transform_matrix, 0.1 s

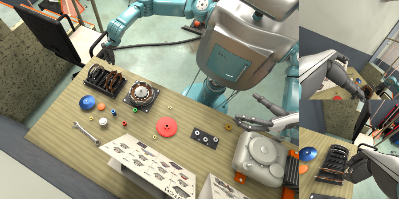R 510 -510 197, 27 33 -90, -11 -92 -37, 11, tips 15 34 124, 24 60 125, 6 60 125. L 481 153 464, -8 -96 -26, -99 10 -7, 96, tips 15 12 123, 21 -106 124, 4 -106 125. Base. Camera 855 53 977, -34 -28 -90, -63 78 -1
right matrix: 0.956 -0.113 0.270 0.510 -0.202 -0.922 0.330 -0.510 0.212 -0.370 -0.905 0.197; gripper: 0.011; thumb: 0.015 0.034 0.124; index: 0.024 0.060 0.125; middle: 0.006 0.060 0.125
left matrix: -0.095 -0.992 -0.078 0.481 -0.250 0.099 -0.963 0.153 0.963 -0.072 -0.258 0.464; gripper: 0.096; thumb: 0.015 0.012 0.123; index: 0.021 -0.106 0.124; middle: 0.004 -0.106 0.125
base: 0.000 0.000 0.000

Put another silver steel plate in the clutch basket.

right matrix: 0.960 -0.010 0.279 0.523 -0.080 -0.967 0.243 -0.553 0.268 -0.255 -0.929 0.203
